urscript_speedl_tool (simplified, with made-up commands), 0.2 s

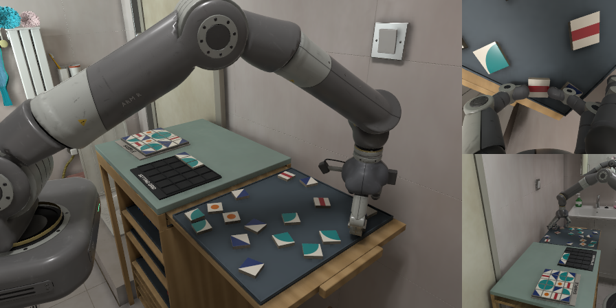R 293 497 684, 1 100 3, 42 -3 91, 32, tips 0 -29 158, 30 124 157, 0 26 161, -30 121 161. Base. Camera 1341, -1 41 91, 100 3 0

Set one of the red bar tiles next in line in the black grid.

speedl(in_tool([0.000, 0.001, -0.003, 0.00, 0.00, 0.00]), a=5)
rq_move(206)
set_thumb([0.000, 0.008, -0.002])
set_index([0.000, -0.026, 0.021])
set_middle([0.000, -0.002, -0.008])
set_ring([0.000, -0.021, 0.015])
set_base([0.000, 0.000, 0.00])
